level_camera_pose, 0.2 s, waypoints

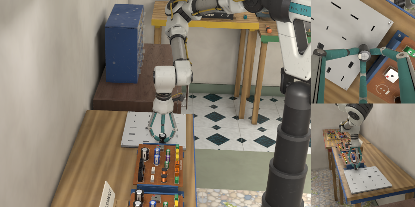R 49 1000 1671, 1 98 19, -5 19 -98, 21, tips 0 -15 196, 13 15 200, -14 8 200. Base. Camera 1033, 1 45 89, 100 -2 0
R512750668501598519495519402021t500500500i500500500m500500500 B500500500

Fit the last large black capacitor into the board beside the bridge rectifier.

R513749670500600501495501400053t500536484i454466469m549472468
